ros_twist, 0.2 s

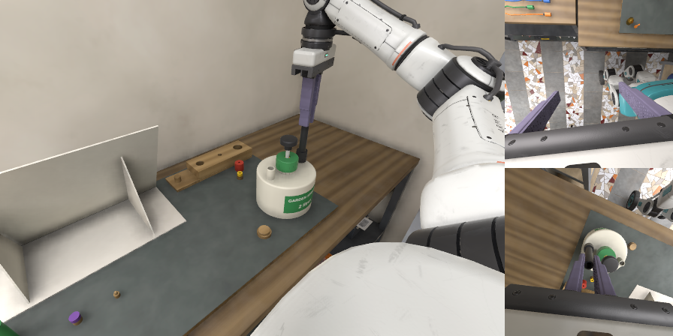R 376 -605 251, 0 0 -100, -7 100 0, 18. L 230 340 371, 0 0 -100, 0 -100 0, 128. Base. Head -51 35. Camera 124 -69 504, 51 -64 -57, -78 -62 0

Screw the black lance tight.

right_twist: {linear: {x: -0.002, y: 0.002, z: -0.001}, angular: {x: -0.01, y: -0.01, z: -0.02}}
right_gripper: {position: 0.028}
left_twist: {linear: {x: 0.000, y: 0.000, z: 0.000}, angular: {x: 0.00, y: 0.00, z: 0.00}}
left_gripper: {position: 0.128}
cmd_vel: {linear: {x: 0.000, y: 0.000}, angular: {z: 0.00}}
head: {pan: 0.00, tilt: 0.00}
